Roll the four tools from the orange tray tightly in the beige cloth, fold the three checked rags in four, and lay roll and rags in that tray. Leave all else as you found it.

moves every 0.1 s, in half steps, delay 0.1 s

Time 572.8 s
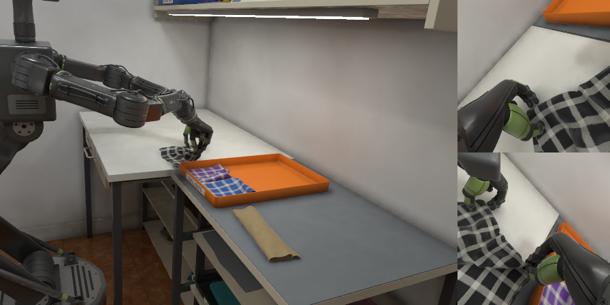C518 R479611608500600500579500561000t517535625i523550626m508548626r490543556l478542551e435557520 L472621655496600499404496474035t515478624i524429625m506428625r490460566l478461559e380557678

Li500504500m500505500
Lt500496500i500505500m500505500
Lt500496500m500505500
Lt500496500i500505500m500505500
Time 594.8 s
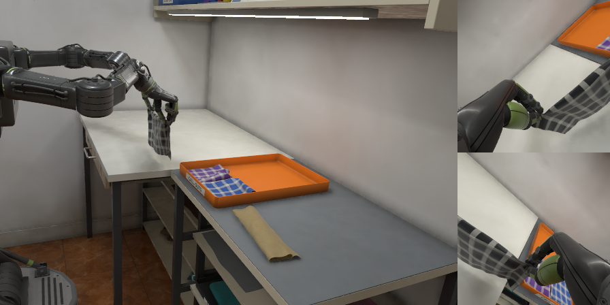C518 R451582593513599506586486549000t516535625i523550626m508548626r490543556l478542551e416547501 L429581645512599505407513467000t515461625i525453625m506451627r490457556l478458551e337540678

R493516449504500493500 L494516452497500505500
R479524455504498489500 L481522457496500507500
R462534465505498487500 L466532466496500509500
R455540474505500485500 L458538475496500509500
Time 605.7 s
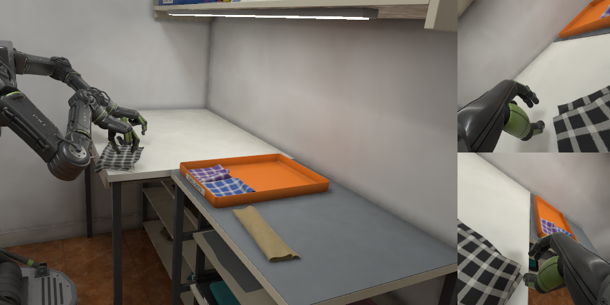C518 R415607581516598508597483517034t515522624i524572625m506572625r490540566l479539560e397592502 L411612654534593515411537473035t515478624i523429626m506428625r490460566l478461560e316554687

hold
hold
R502504500500500498500 L502500498
R508508502501500494500 L505504497
R514516503504500491500 L507508495
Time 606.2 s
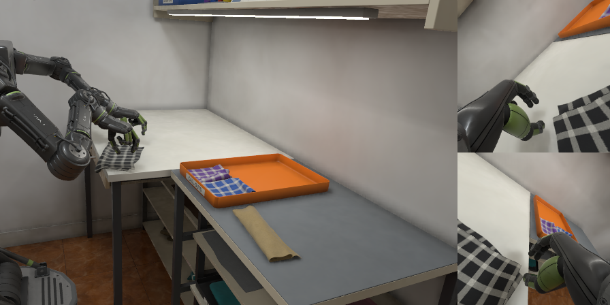C518 R416608581517598508597482517034t515522624i524572625m506572625r490540566l479539560e397592501 L411613654534593515411537473035t515478624i523429626m506428625r490460566l478461560e316554687

R520522504506498489500 L511510494
R523528507507498487500 L513512495
R525528507507500485500 L513512495
R525528507507500485500 L513512495
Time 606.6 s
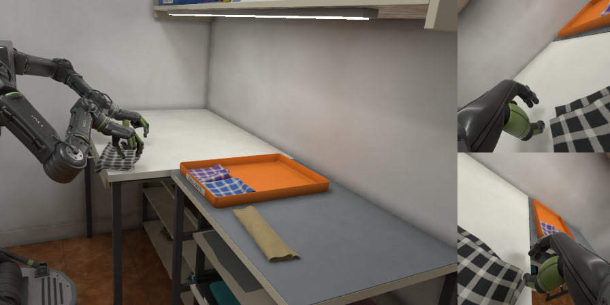C518 R420612582524597511595475517034t515522624i524572625m506572625r490540566l479539560e395593499 L414615654534593515411537473035t515478624i523429626m506428625r490460566l478461560e318556686

R523524507507500485500 L513512495
R516520503504500489500 L510508494
R510512502504500493500 L505504497
hold
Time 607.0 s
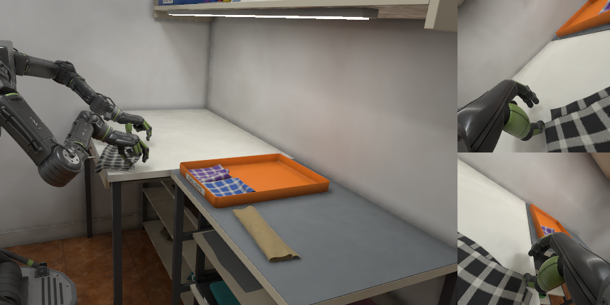C518 R425618584533593515592465515034t515522624i524572625m506572625r490540566l479539560e393595496 L417618653534593515411537473035t515478624i523429626m506428625r490460566l478461560e321558685

hold
hold
hold
R500500500 L498500498
R500502500 L499500496
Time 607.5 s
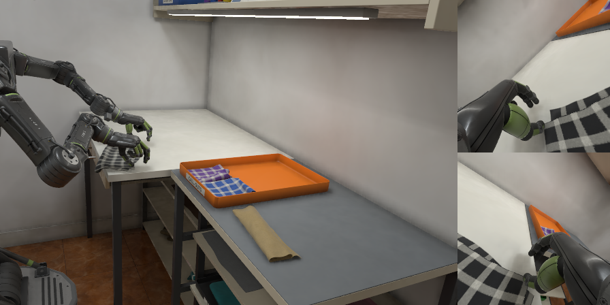C518 R426619584534593516592463515034t515522624i524572625m506572625r490540566l479539560e393595496 L417618653534593515411537473035t515478624i523429626m506428625r490460566l478461560e321558684

R500502500 L501502494
R500504500 L501502494
R500504500 L499504496
R500504498 L498504498
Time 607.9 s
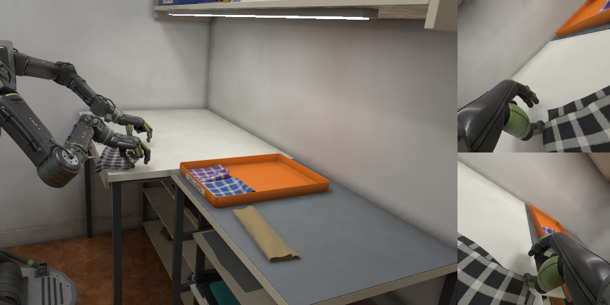C518 R426620585534593516592463515034t515522624i524572625m506572625r490540566l479539560e393595496 L417619652534593515411537473035t515478624i523429626m506428625r490460566l478461560e322559684

R498502498
R498504498 L498502498
Rt500499501 L500502498
R498502498 L502502498
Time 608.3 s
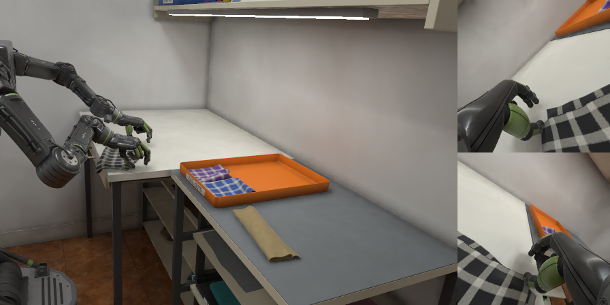C518 R426620585534593516592463515033t515524624i524572625m506572625r490540566l479539560e392595496 L417620652534593515411537473034t514477624i523429626m506428625r490460566l478461560e322559684

R495502495 L505502497e509496498
R493502492t500497501 L507502495
R492502490t500496501 L507502495t501502501
R492502490t499494501 L508502493
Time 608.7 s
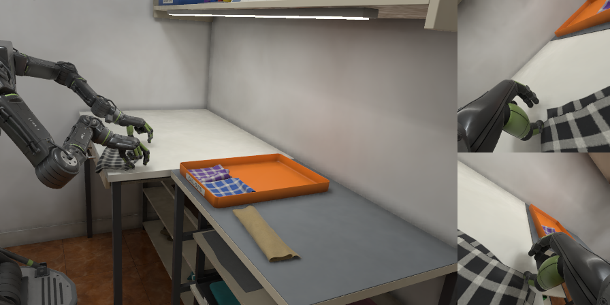C518 R425620584534593516592463515031t516526624i524572625m506572625r490540566l479539560e392596495 L419620651534593515411537473033t514476624i523429626m506428625r490460566l478461560e324558683

R491502492 L508502493
R491502492t498493500 L508502493t502503500
L507502495
R495502495t498492500 L505502497
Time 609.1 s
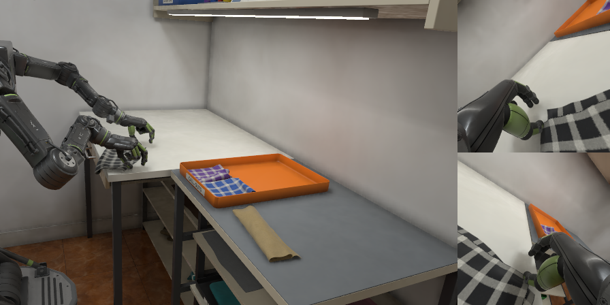C518 R424620582534593516592463515032t516524624i524572625m506572625r490540566l479539560e392596494 L421620650534593515411537473034t514477624i523429626m506428625r490460566l478461560e326559682

L501502496
Rt498493501 Lt502502501
Rt498493501
hold
Rt499499501i500496500m500497500 Lt502499500i500503499m500503500
R498500498t500503500i499497500l500500499e504494499 L498500498502502500500t501495499i500504499m500502500l500500499
